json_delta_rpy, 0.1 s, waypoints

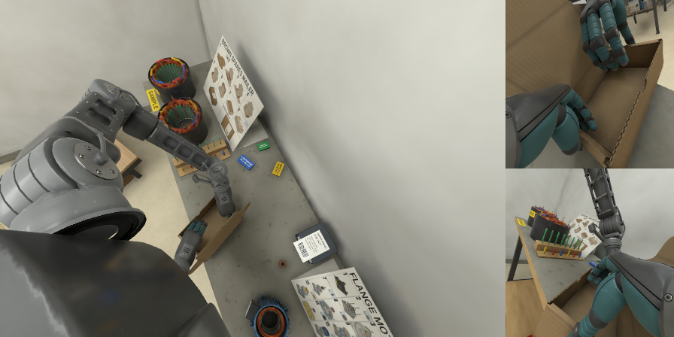R 51 228 91, 23 33 -91, 81 46 37, 89, tips 17 -17 121, 21 87 125, 4 87 126, -12 88 121. L 193 241 42, -1 -5 -100, 31 95 -5, 1, tips -12 -32 117, 20 -44 119, 4 -53 121, -11 -67 121. Base. Head 55 69. Camera 192 46 931, 21 30 -93, 82 -57 0

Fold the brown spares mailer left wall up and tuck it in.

{"right": {"position": {"x": 24.8, "y": 5.7, "z": 4.8}, "rotation": {"roll": 0.7, "pitch": -3.0, "yaw": -0.2}, "grip": 0.77, "thumb": {"thumb_x": -13.6, "thumb_y": 57.9, "thumb_z": -5.0}, "index": {"index_x": 0.0, "index_y": 0.1, "index_z": 0.4}, "middle": {"middle_x": 0.0, "middle_y": 0.1, "middle_z": 0.0}, "ring": {"ring_x": 0.0, "ring_y": 0.2, "ring_z": 0.0}}, "left": {"position": {"x": -26.0, "y": -5.3, "z": -4.6}, "rotation": {"roll": 0.5, "pitch": -0.1, "yaw": 1.7}, "thumb": {"thumb_x": 28.7, "thumb_y": -32.5, "thumb_z": -8.1}, "index": {"index_x": 0.0, "index_y": 0.2, "index_z": -0.1}, "middle": {"middle_x": 0.0, "middle_y": 0.2, "middle_z": -0.1}, "ring": {"ring_x": -1.3, "ring_y": 4.2, "ring_z": -0.8}}, "base": {"forward": 0.2, "left": 0.3, "turn_left": 0.0}, "head": {"pan": -0.3, "tilt": 0.0}}
